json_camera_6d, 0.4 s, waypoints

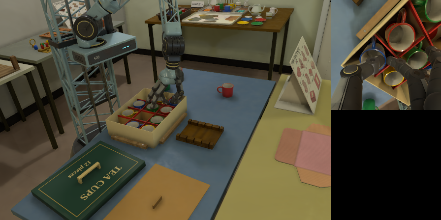R 21 -45 1386, -6 87 49, -96 9 -28, 1, tips 0 -14 175, 30 95 176, 0 10 177, -30 100 175. Base. Camera 767, -8 -85 -52
{"arm": {"position": [0.021, -0.045, 1.386], "rotation": [0.288, 0.484, -0.826, -0.956, 0.091, -0.280], "gripper": 0.001, "thumb": [0.000, -0.014, 0.175], "index": [0.030, 0.095, 0.176], "middle": [0.000, 0.010, 0.177], "ring": [-0.030, 0.100, 0.175]}, "base": [0.000, 0.000, 0.000]}

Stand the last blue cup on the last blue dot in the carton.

{"arm": {"position": [0.021, -0.046, 1.385], "rotation": [0.288, 0.484, -0.827, -0.956, 0.092, -0.280], "gripper": 0.006, "thumb": [0.000, -0.017, 0.174], "index": [0.030, 0.095, 0.176], "middle": [0.000, 0.012, 0.176], "ring": [-0.030, 0.099, 0.175]}, "base": [0.000, 0.000, 0.000]}
